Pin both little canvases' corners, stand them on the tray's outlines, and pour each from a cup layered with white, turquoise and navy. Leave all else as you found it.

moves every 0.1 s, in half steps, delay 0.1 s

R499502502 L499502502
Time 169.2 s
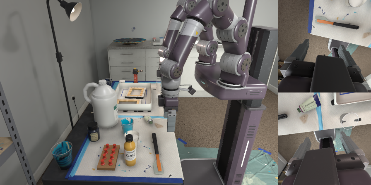C523 R537612519501600501499499600094e565493533 L531606413500600500499500600094e566493434

B503498498
B512491494
B523483488
B533475483
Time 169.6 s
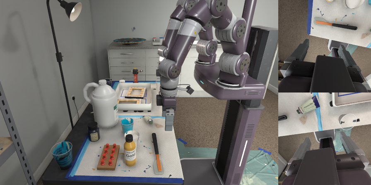C523 R534611523500600501501499600094e561493538 L525606418500600501501499600094e559493439

B540469478
R494504506 L494502506 B545465476
B547464475
B546465475
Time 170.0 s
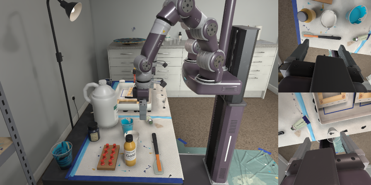C523 R515612546501600501508499600094e544493557 L498606442501600500508500600094e535493459

B541468477
B534473481
B525481486
B515489492
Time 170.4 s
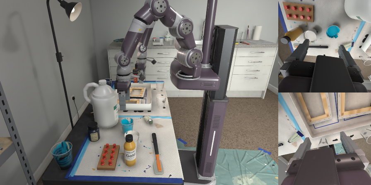C523 R502612564501600500514500599094e532493573 L479606461501600500514500599094e518493476

hold
hold
hold
hold
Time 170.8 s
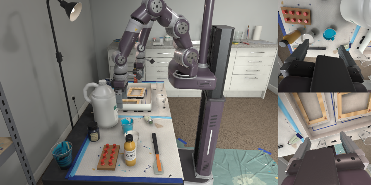C523 R501612565500600501515499599094e531493574 L478606462500600501515499599094e516493477

hold
hold
hold
hold
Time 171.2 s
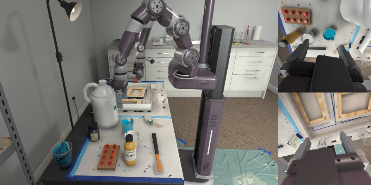C523 R501612565501600501515499599094e531493575 L478606462501600500515499599094e516493477

R501502517500498500500 L496506495500506500460
R505500538500494500500 L490512485500514500460
R510496565500490500500 L487520471500524500460
R517494585500486500500 L484526460498532499467
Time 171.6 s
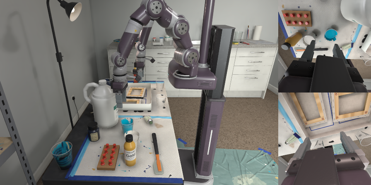C523 R502611573500600500510500599094e532491579 L476608458501600501525499597048e514495475

R521494597500484500500 L482530456498536499500
R521494601503484499500 L480530455499538502500
R520494603503484499500 L481530454499538502500
R520492603503484499500 L481530454497538501500
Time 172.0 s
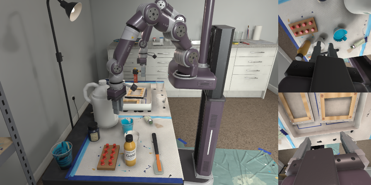C523 R507609594500600500498500600094e536489592 L473615448501600501551499586025e510502468

R520492603503484499500 L481530454497538501500
R520494603503484499500 L481530454499538502500
R521494601503484499500 L481530454499536502500
R520492603503484499500 L478530454497536501500
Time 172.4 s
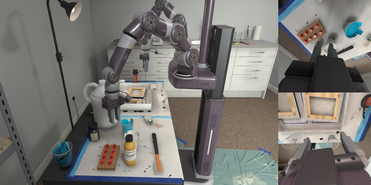C523 R512607616499600500486500599094e540487604 L469621438500600501574499568025e506510461

R521492604501484498500 L478528454497538501500
R521494604502484497500 L481528454497538501500
R520494603504484498500 L481530454497538501500
R521494601503484499500 L481530454499538502500
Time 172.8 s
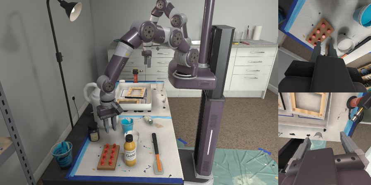C523 R517604638500600499473501596094e544488615 L465627427500600500590500544025e504519455

R519492600503484499500 L481530454500536500500
R518494595503484499500 L481530454497536501500
R514496574501488498500 L481532454497538501500
R509498547501494498500 L480534455499538502500
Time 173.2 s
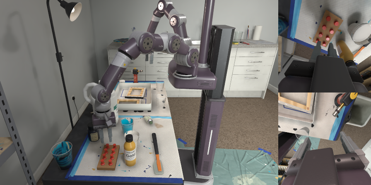C523 R521602656500600499463501593094e547491624 L461634416500600500599500516025e502530449

R503500525 L483548459499534502500
R499502509503498499500 L486560466497526501500
R498504503 L488558481497516501500
L494546494
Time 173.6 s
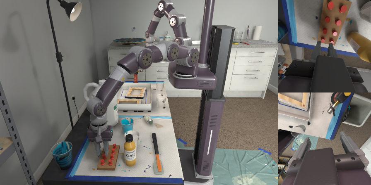C523 R521602659500600500461500592094e548491625 L459643409500600500600500497025e501542445

L497524501499502502500
L499508502
hold
hold
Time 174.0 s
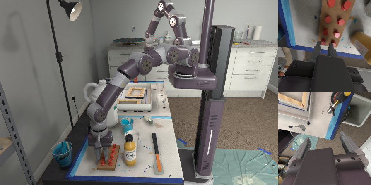C523 R521602659500600500461500592094e548491625 L458648409500600500600500495025e501549444

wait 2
R498506503 L498502503
R497506505 L496504502
hold
R496504502 L498502503
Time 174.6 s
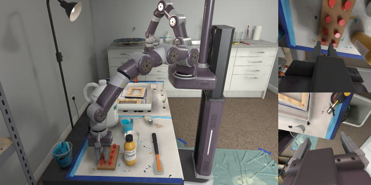C523 R521602659500600500461500592094e547491625 L458648409500600500600500495025e501549444

hold
hold
L498514499
L495526497
L495532497
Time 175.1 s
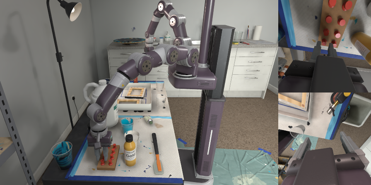C523 R521603659500600500461500592094e547491625 L458650409500600500600500495025e501552444

L497530501
L499518502
hold
hold
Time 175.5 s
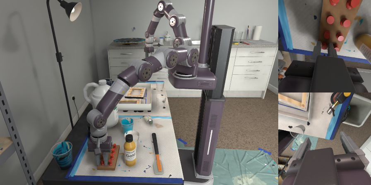C523 R521602659500600500461500592094e547491625 L457655408500600500600500495025e501557444

L499502502498498499475
hold
L499502502500500500500
hold
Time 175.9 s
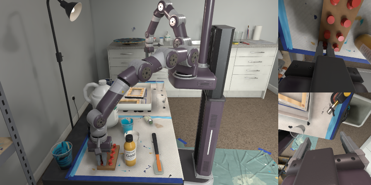C523 R521602659500600500461500592094e547491625 L457655408500600500600500496013e501557444

L499498502
L499484502
L501466505
L506442513
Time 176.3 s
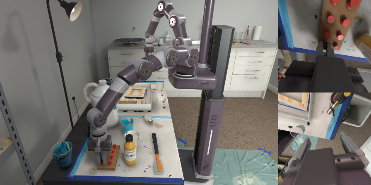C523 R521602659500600500461500592094e547491625 L457652408500600500600500496013e501555444

L512426526
L524434554
L532452582
L537466597
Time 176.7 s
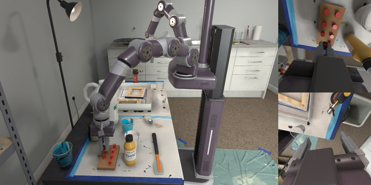C523 R521602659500600500461500592094e547491625 L462637419499600499600501496013e502530450

L538476600
L538480600
L539482603
L539482603
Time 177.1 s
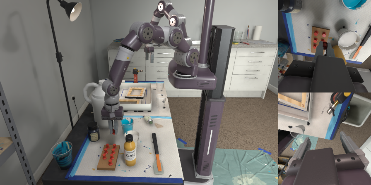C523 R521602659500600500461500592094e547491625 L471631441499600499600501496013e504515461

L539480603
L539480603
L537482602
L537482602
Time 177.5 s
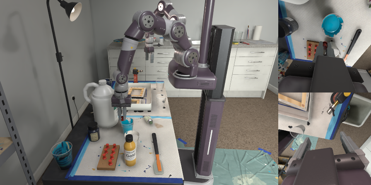C523 R521602659500600500461500592094e547491625 L478627459499600499600501496013e506508471

L537482602503498499500
L535484605
L529486606501498498500
L521488608501498498500
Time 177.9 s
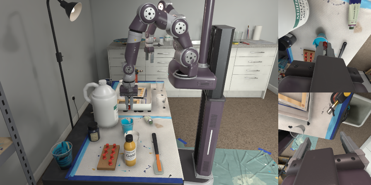C523 R521602659500600500461500592094e547491625 L486622481499600499600501497013e510500484

L513492610504496498500
L503498611504494498500
L491504611503492499500
L476510609503490499500
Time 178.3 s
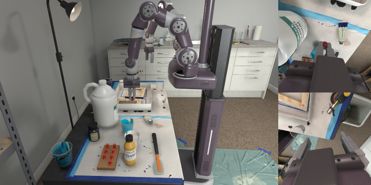C523 R521602659500600500461500592094e547491625 L488620504500600499600500501013e512497500

L462516606503490499500
L448524597503488499500
L438530591503486499500
L432534585502486501500
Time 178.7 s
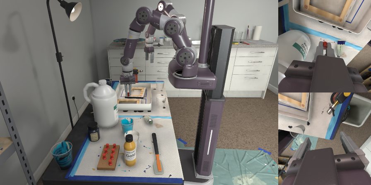C523 R521602659500600500461500592094e547491625 L480624526501600499600499510013e509503514

L428536580502486501500
L427540578502486501500
L431548573502486501500
L439566554501490503500
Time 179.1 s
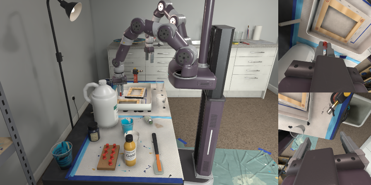C523 R521602659500600500461500592094e547491625 L465632542501600499598499520013e501516524

L451580536501492503500
L468572518
L484552507
L495528501
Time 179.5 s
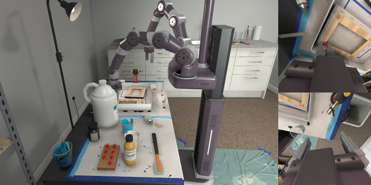C523 R521602659500600500461500592094e547491625 L456647548500600500597500525013e494536529

L497512501
hold
hold
hold
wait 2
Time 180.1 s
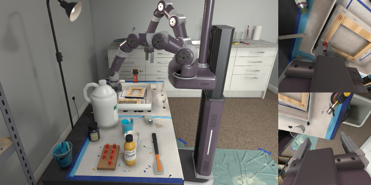C523 R521602659500600500461500592094e547491625 L456648548500600500597500525013e494537529

L499504502
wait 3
L500502477
L504502455
L502506469
L499510495
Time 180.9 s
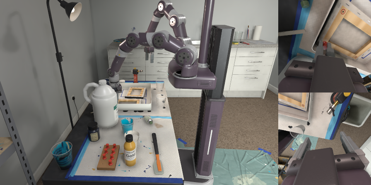C523 R521602659500600500461500592094e547491625 L456648542500600500597500525013e493535525

L498512508
L498512508
L497512505
L497514505
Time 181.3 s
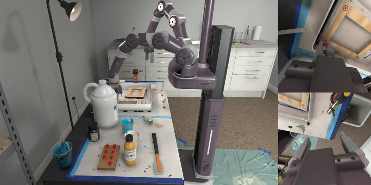C523 R521603659500600500461500592094e547491625 L456650543500600500597500525013e493536526

L498520503
L499530502
L500536500
L502540497
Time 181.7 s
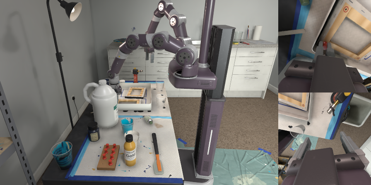C523 R522602659500600500461500592094e547491625 L455651544499600500597501525014e493538526

L505540496
hold
L508530495
L508522495
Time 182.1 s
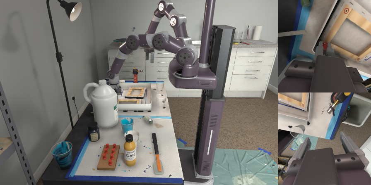C523 R522603659500600500461500592094e547491625 L455651544499600501597501525014e493539526

L508520495
hold
hold
hold
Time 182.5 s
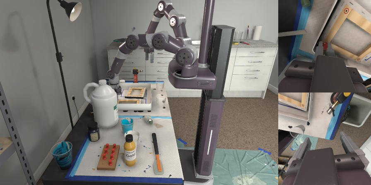C523 R521603659500600500461500592094e547491625 L455651544499600501597501525014e493538526

L505504496
L505488499
L499480513
L499482525
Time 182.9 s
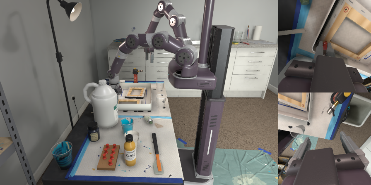C523 R521602659500600500461500592094e547491625 L456649543500600500597500525014e494536527

L498492520
hold
hold
hold
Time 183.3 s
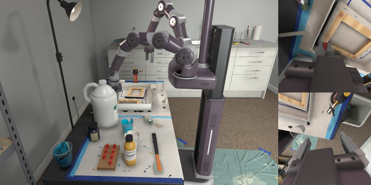C523 R521602659500600500461500592094e547491625 L456647546500600500597500525014e494535528

L499504502502502501500
L498506499504504505500
L499508495505506510500
L501510491507508511500
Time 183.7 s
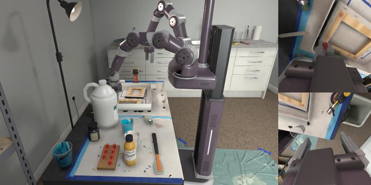C523 R521602659500600500461500592094e547491625 L456647546497600502597502523014e495534527

L501510491506508509500
L501514494503504507500
L499510497501502503500
hold
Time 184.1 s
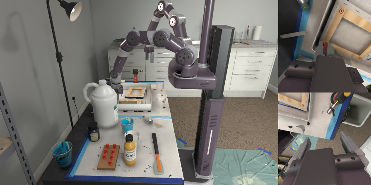C523 R521602659500600500461500592094e547491625 L456649544491599506598507519014e495533525

hold
hold
L499506502
hold
L500506500
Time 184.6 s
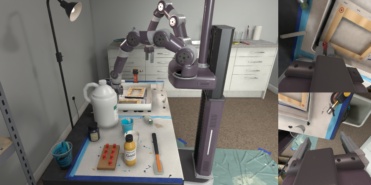C523 R521602659500600500461500592094e547491625 L456649544491599506598507518014e495534525

L499506502
L499508502
hold
L499506502
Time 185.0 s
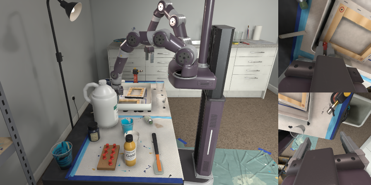C523 R521602659500600500461500592094e547491625 L457650543491599506598507518014e494534525

L499506502
L499508502
hold
L499508502
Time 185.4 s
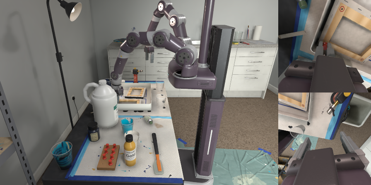C523 R521602659500600500461500592094e547491625 L457651543491599506598507518014e494535525

hold
L499510502
L499504502
L499502502
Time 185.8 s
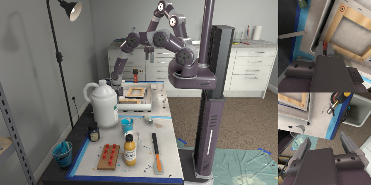C523 R521602659500600500461500592094e547491625 L457651543491599506598508518014e494535525

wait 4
L499506502
L499508502
L499510502
L499512502
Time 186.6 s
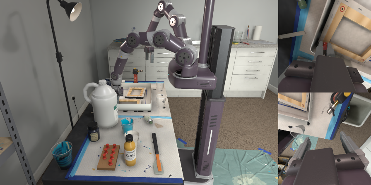C523 R521602659500600500461500592094e547491625 L457651543491599506598508518014e494535525

hold
hold
L499510502
hold
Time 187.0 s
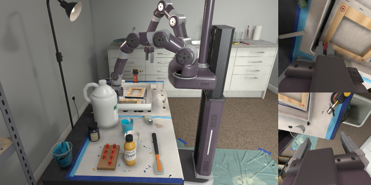C523 R521602659500600500461500592094e547491625 L456652543491599506598508519014e494535525

hold
L499504502
L501500503500500500510
hold
hold
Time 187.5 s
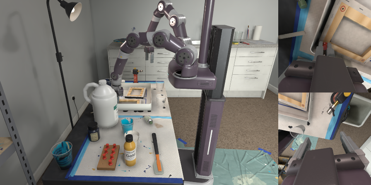C523 R521603659500600500461500592094e547491625 L457652543491599506598508518023e494535525

hold
L496502502
hold
hold
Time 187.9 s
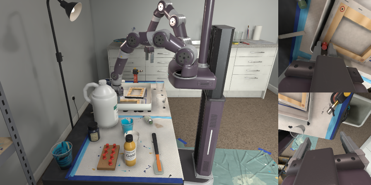C523 R521602659500600500461500592094e547491625 L456651543491599506598508518024e494535525

L500504500498498496500
L500502500496496495500
L500502500494494491500
L501502498493492489500
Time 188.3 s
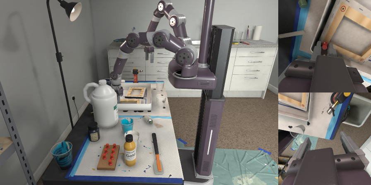C523 R521602659500600500461500592094e547491625 L457651543493600505598506520024e494535526

L499502497494492491500
L501502498497494493500
L499502502498498496500
hold
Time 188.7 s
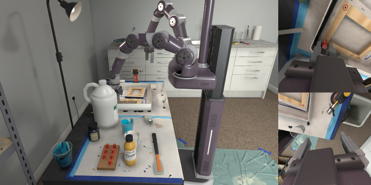C523 R521602659500600500461500592094e547491625 L457651542499600500597500525024e493537526

hold
L499502502500500500477
hold
hold
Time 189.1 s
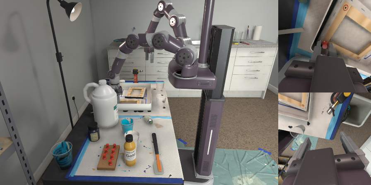C523 R521602659500600500461500592094e547491625 L457651543500600500597500525014e493537526

hold
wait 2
L499514502
L499524502
L499528502
